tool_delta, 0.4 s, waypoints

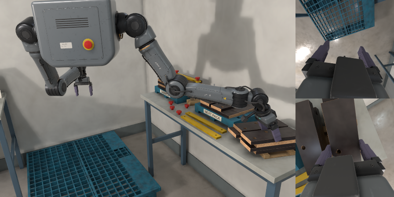R 553 557 991, 41 91 7, 15 0 -99, 88. L -486 524 1625, 0 100 0, 100 0 -6, 94. Base. Camera 1501, -2 34 94, 100 5 0

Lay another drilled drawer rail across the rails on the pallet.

R512480481501500498490 L500501500 B500500500
